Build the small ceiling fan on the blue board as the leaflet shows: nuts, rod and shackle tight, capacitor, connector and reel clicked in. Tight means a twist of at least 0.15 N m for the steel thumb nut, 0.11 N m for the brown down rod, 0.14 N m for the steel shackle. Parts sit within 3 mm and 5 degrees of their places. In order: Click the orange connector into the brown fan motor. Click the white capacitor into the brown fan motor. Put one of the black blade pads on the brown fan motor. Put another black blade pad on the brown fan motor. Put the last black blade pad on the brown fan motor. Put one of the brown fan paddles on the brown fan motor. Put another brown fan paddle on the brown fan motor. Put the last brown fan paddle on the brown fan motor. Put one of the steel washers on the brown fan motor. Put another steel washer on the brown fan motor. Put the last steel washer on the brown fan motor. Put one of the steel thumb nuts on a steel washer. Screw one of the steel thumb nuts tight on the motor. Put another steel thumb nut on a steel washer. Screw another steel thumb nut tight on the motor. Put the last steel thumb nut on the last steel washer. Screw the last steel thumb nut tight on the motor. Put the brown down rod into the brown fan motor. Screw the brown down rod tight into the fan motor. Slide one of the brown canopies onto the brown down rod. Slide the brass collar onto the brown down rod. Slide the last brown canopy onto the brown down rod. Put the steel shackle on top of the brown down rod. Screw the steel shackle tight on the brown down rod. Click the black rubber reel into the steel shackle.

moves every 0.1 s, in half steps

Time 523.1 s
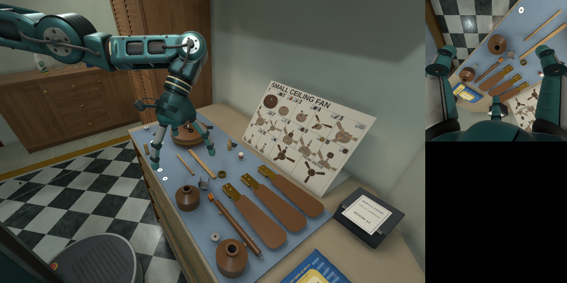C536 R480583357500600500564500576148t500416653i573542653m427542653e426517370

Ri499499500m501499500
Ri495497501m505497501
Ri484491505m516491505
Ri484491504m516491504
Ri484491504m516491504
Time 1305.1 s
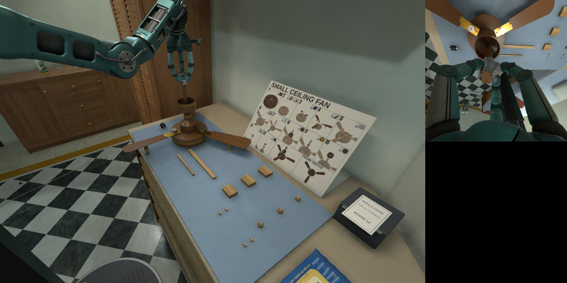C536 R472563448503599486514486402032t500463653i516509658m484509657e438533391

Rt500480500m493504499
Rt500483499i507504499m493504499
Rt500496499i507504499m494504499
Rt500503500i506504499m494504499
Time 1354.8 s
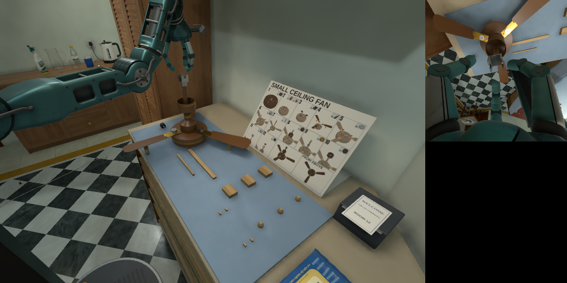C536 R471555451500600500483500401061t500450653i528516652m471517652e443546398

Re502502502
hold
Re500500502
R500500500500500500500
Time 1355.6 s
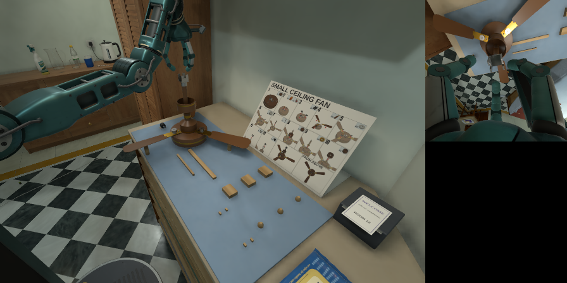C536 R471555451500600500483500401061t500450653i528516652m471517652e443546398

hold
hold
R489498506500494500500
R474498516498488502500
R454504533498478502500
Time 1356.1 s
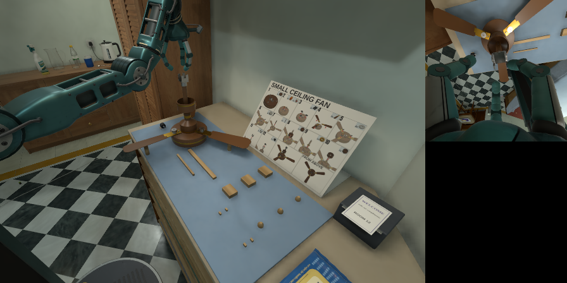C536 R468554454499600499489499401061t500450653i528516652m471517652e442546399

R440516545498466500500
R431540554498458498500
R431566558498456498500
R441592555498460500500
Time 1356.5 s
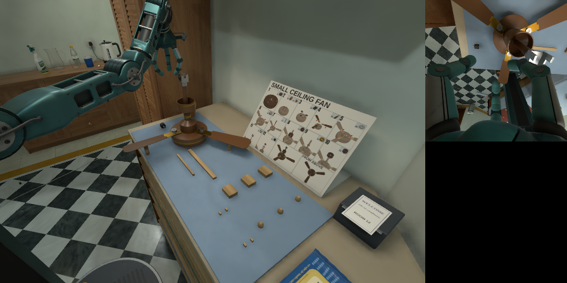C536 R454565465501600497519497402061t500450653i528516652m471517652e434548404

R448606550500464502500
R455616541500470502500
R458620534500476502500
R462624530499480504500
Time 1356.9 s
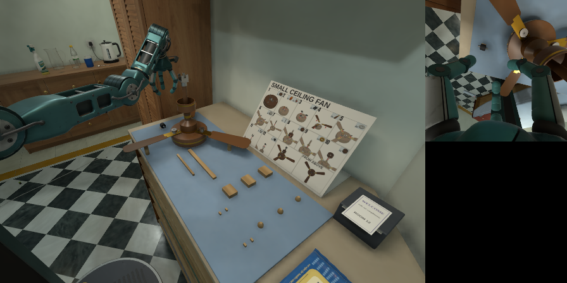C536 R444590474500600497539497408061t500450653i528516652m471517652e428561406

R463622525499482504500
R463624521500484502500
R462622519502486502500
R464612517504486501500
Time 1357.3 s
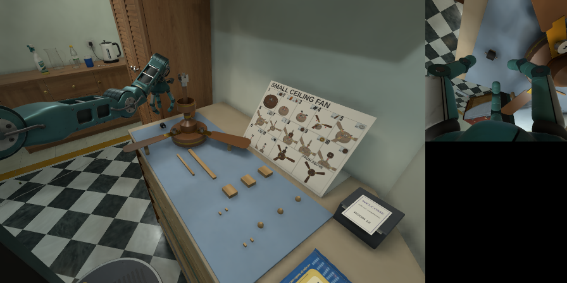C536 R436616478498600496550497413061t500450653i528516652m471517652e423572405

R468594515506488499500
R475568512506492497500
R485542506506494497500
R492518503
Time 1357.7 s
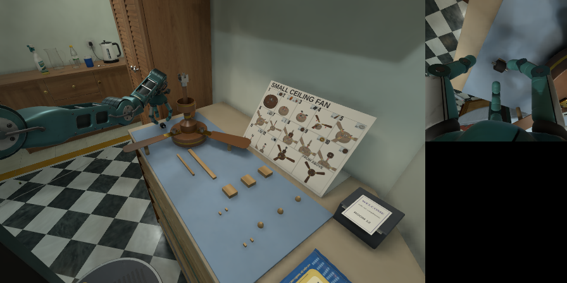C536 R431629481500600499555499416061t500450653i528516652m471517652e420578404

hold
hold
R500500500
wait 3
R502508500
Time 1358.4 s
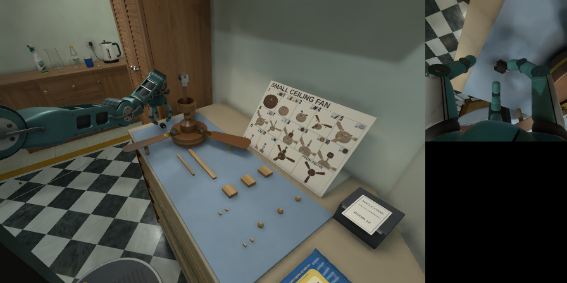C536 R431629481500600500555500416061t500450653i528516652m471517652e420579404

R502518502
R500528502500498500500
R500528502
R500522502
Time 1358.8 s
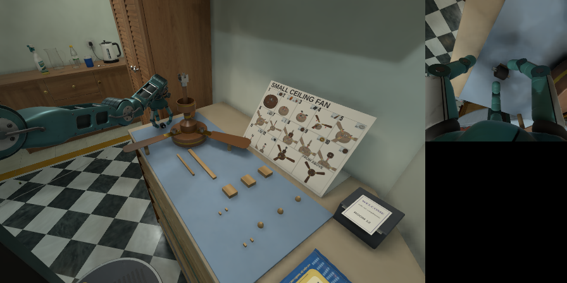C536 R431635481500600500556500417061t500450653i528516652m471517652e420579404

R500512502
R500504500
hold
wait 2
Ri494496502m506496502
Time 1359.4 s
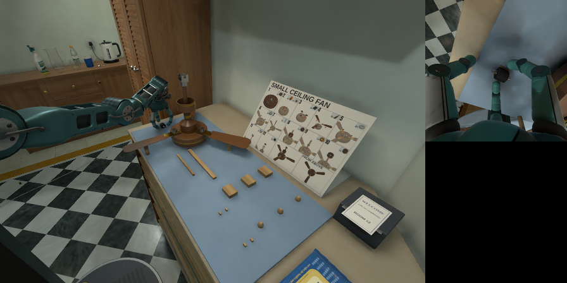C536 R431636481500600500556500417061t500450653i528516652m471517652e420579404

hold
Ri494496502m506496502
Ri492495500m507496501
Ri491495499m509495500
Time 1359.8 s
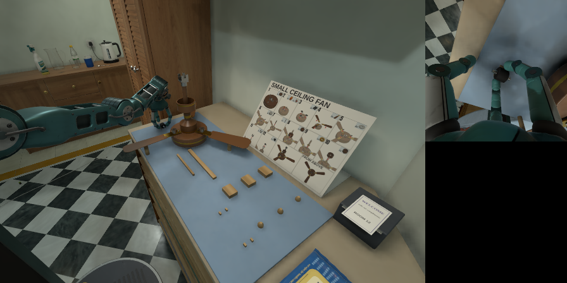C536 R431636481500600500556500417052t500450653i522513655m477513655e420579404

Ri490494498m510494498
Ri490494497m511494497
Ri489494496m512493496
hold
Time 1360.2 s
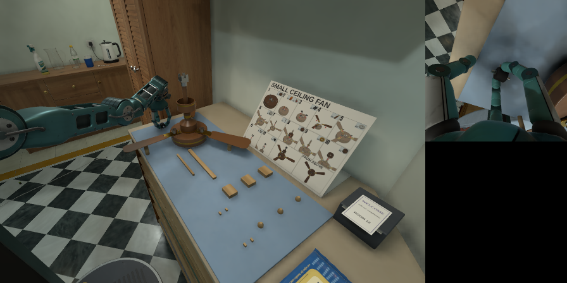C536 R431636481500600500556500417046t500450653i518510655m480511656e420579404

hold
R500496500
R500490500
R500480500
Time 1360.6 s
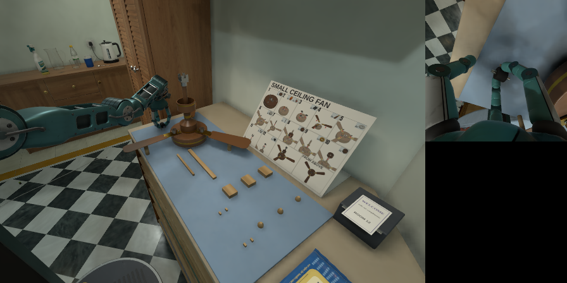C536 R431635481500600500556500417045t500450653i518510655m481511656e420579404

R500472500
R500470500
R500476500
R500488500
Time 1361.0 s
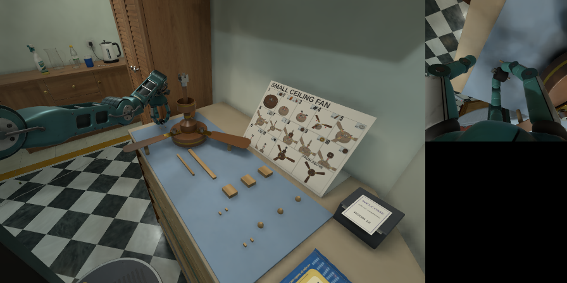C536 R431630481500600500556500417045t500450653i518510655m481511656e420578404

hold
hold
hold
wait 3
R504486497498498500500
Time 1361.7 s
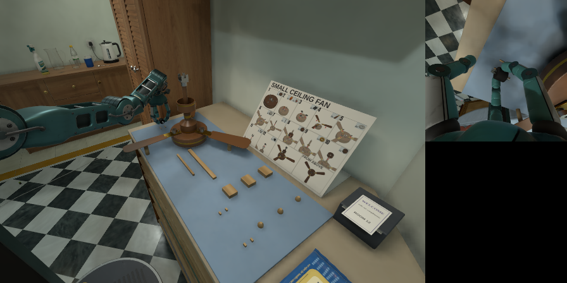C536 R431629481500600500556500417045t500450653i518510655m481511656e420578405

R507470493498496502500
R514444488497494505500
R520422483495494505500
R528396482
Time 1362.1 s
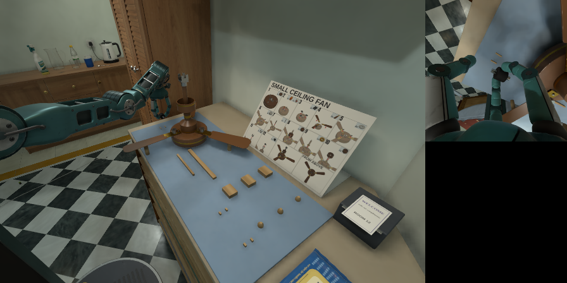C536 R434618479498600497559499419045t500450653i518510655m481511656e423572405

R533384477496500503500
R537380475496502501500
R539380474498504498500
R540382472500506498500
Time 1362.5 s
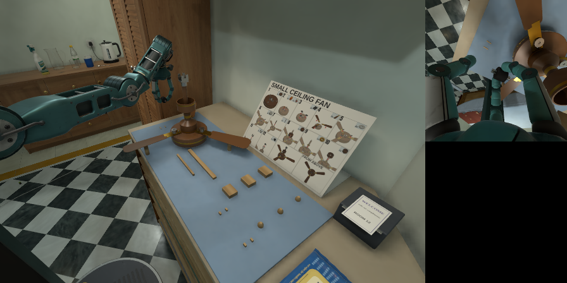C536 R441597475497600496558498419045t500450653i518510655m481511656e428560406

R544384468502506498500
R547388463502504498500
R553392460
R560402455502502498500
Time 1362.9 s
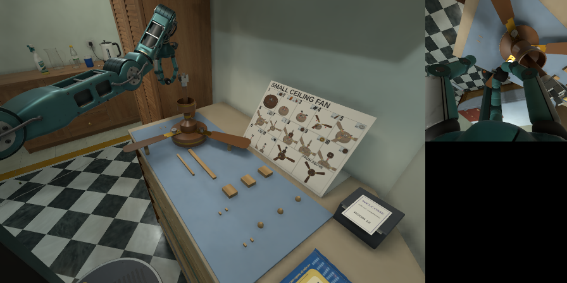C536 R452569467499600497555498417045t500450653i518510655m481511656e435544403

R566416450502500498500
R568440450502500498500
R565462457
R550486469
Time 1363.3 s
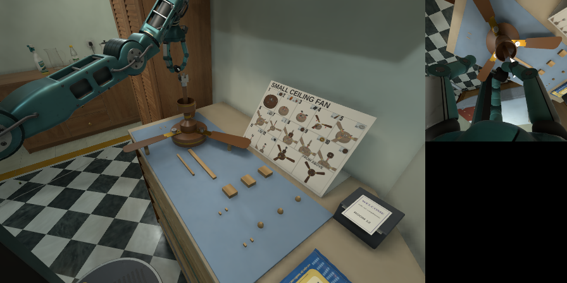C536 R466556456500600499555499416045t500450653i518510655m481511656e443532397

R532498481
R515502492
R504500499
hold
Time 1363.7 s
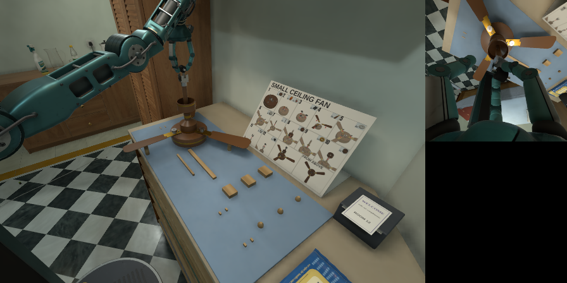C536 R470555454500600499555499416045t500450653i518510655m481511656e445530394

hold
hold
hold
hold
R500508500
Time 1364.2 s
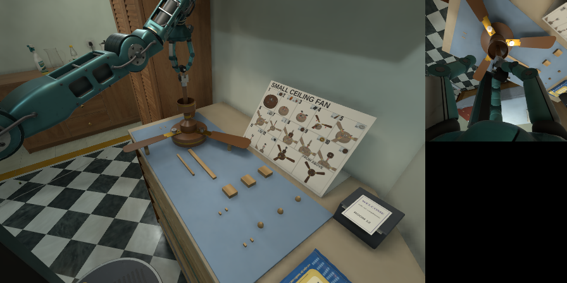C536 R470555454500600499555499416045t500450653i518510655m481511656e445530394

R500516500
R500522500
R498524500
R498518500
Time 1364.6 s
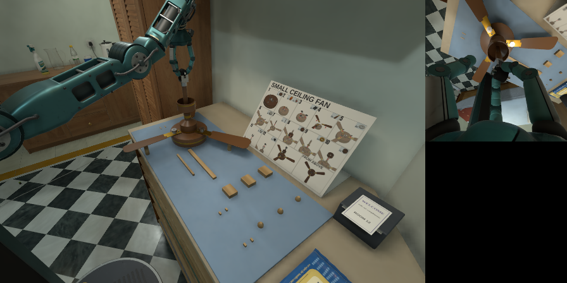C536 R470560454500600499555499416045t500450653i518510655m481511656e445536395

R500512500
hold
hold
R500500500
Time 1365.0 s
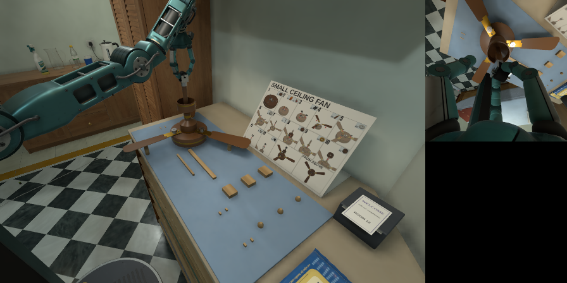C536 R470561454500600499555499416045t500450653i518510655m481511656e445538396

hold
hold
R500502500
R500504500
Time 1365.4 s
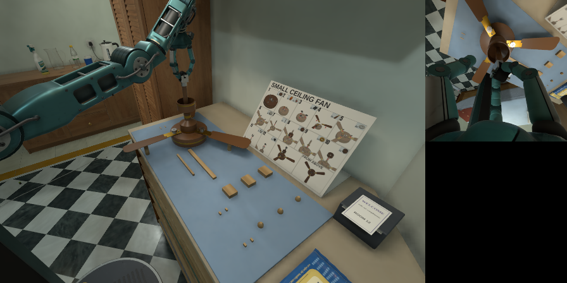C536 R470561454500600499555499416045t500450653i518510655m481511656e445538396

R500508500
R500512500502500500500
R500512500
R500508498500500500500
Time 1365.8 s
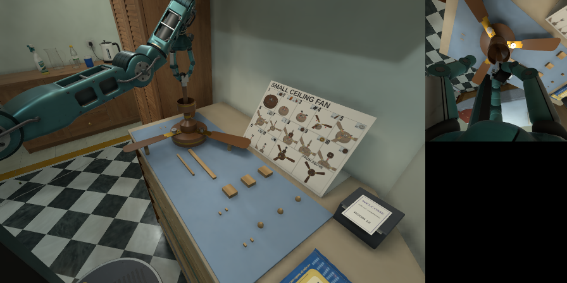C536 R470563454501600500555499416045t500450653i518510655m481511656e446541396

R500508500
hold
hold
hold
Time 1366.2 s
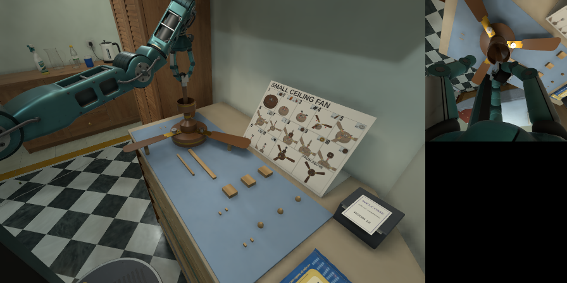C536 R470564454501600499555499416044t500450653i517510655m481511656e446542396

hold
R500500502
R500496502
hold
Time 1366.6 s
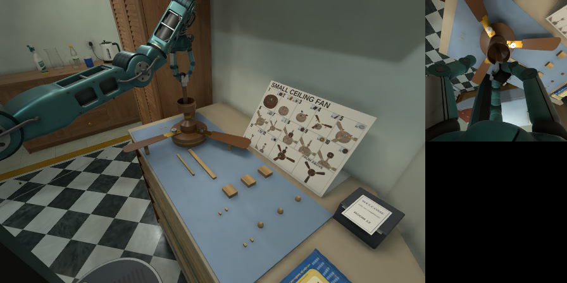C536 R470563454500600499555499416045t500450653i517510655m481511656e446541396

R500496500
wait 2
Ri509505501m492505501
Ri507504499m492505500
Rm493504499
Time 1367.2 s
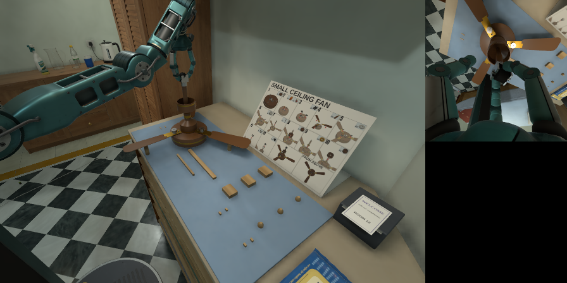C536 R470563454501600499555499416052t500450653i522513655m477514656e446541396

Ri507504499m494504499
Ri505503499m497502498
Rm498501498
Rm500500498
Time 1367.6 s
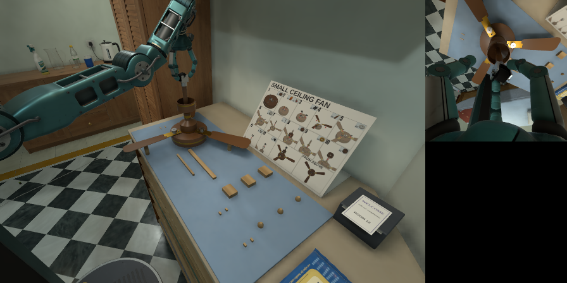C536 R470563454501600499555499416060t500450653i528516654m472516654e446541396

Ri501500499
hold
Rm499500499
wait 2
R500494500
R500488500
R500476500
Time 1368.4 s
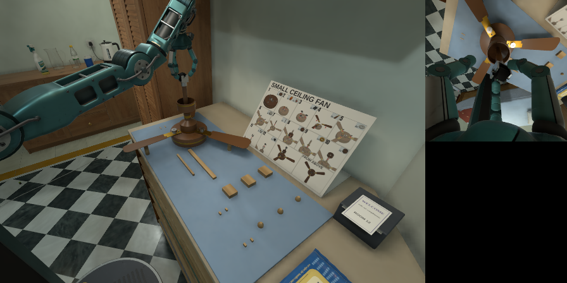C536 R470562454501600499555499416061t500450653i528516653m471516652e446540396

R500470500
R500470500
R500478498
R500488500
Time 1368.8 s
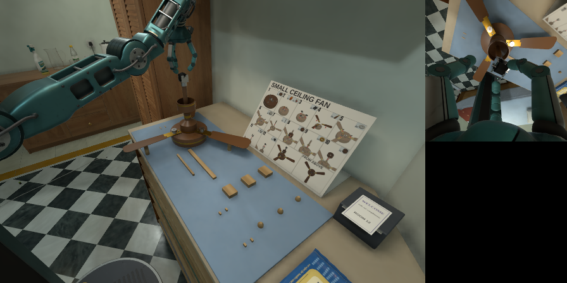C536 R470556454501600499555499416061t500450653i528516653m471516652e445532395

hold
hold
hold
R500498498502502498500t500507500i509505500m491505500
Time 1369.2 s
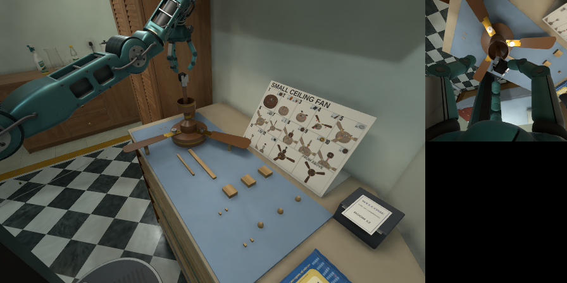C536 R470556454501600499555499416061t500450653i528516653m471517652e445531395

R500498498504502497500
R500498498508504497500
R499496494513506494500
R499496490519506491500
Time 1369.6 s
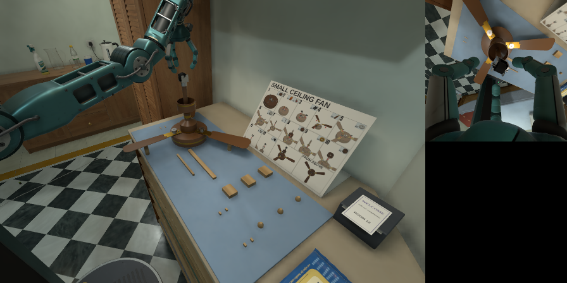C536 R470555454504600505552503415069t500457653i537521653m463521652e446540396

R496494488525506488500
R494494487528504486500
R492498483532502483500
R489502479534500481500
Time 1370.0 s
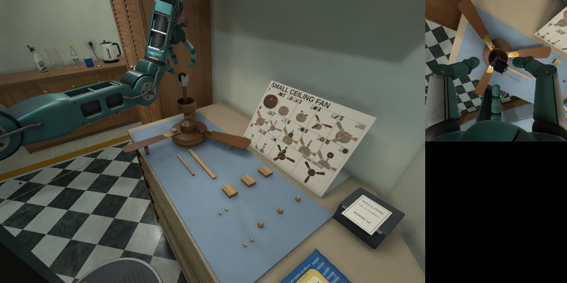C536 R469554452513597523551513415070t500457653i537521653m463522652e447557394

R484504474535498479500
R479506469537498479500
R475508463539498478500
R470508458541496474500
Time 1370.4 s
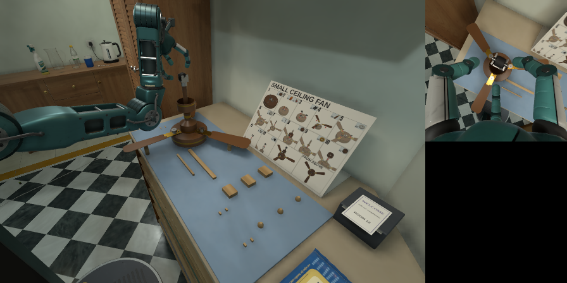C536 R465555446529581551555529422070t500457653i537521653m463522652e447577389

R467508452538496472500
R468506448535496473500
R471504452531498473500
R479502465521500479500
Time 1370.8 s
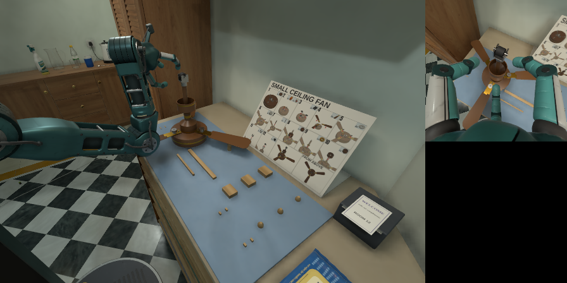C536 R459556436542557570564537432070t500457653i537521653m463522652e444595381

R487500478512502488500
R494500489505502495500
hold
hold
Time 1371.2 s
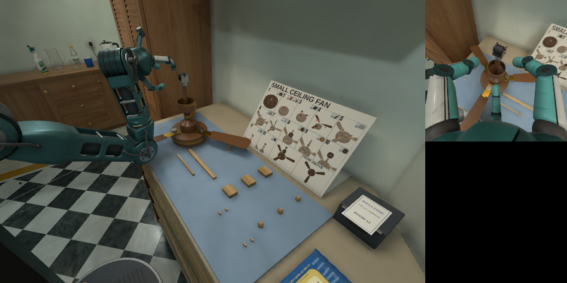C536 R457555433546550573565537434070t500457653i537521653m463522652e442599378

hold
hold
hold
hold
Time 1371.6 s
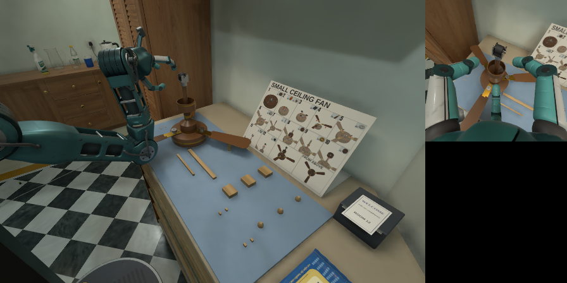C536 R457555433546551573565537434070t500457653i537521653m463522652e442599378

hold
hold
hold
hold
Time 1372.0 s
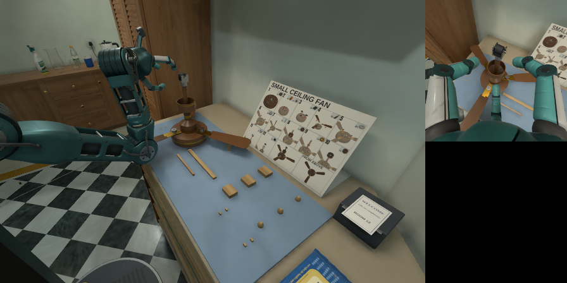C536 R457555433546551573565537434070t500457653i537521653m463522652e442599378

done
